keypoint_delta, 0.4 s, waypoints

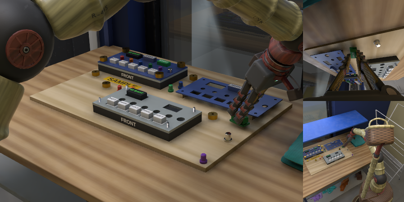R 200 537 1079, -31 85 43, -80 1 -60, 19. Base. Camera 589, -1 42 91, 100 3 0

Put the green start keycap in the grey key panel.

R469451487536513483536508514 B500500500
